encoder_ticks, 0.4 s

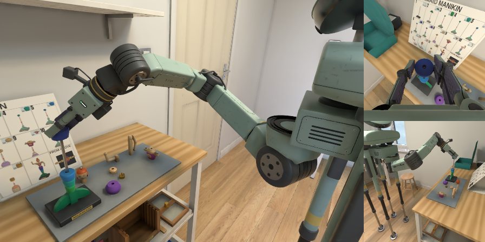R joints 29 109 -66 113 -106 78 61, 722 306 270, 66 38 -64, 50 -87 0, 44. Torso joints 601. Base. Camera 214 548 498, 48 -79 -39, -84 -54 5
2376,3285,1300,3332,841,2940,2738,44,601,0,0,2048

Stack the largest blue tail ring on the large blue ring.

2378,3278,1291,3342,831,2934,2745,36,601,0,0,2048
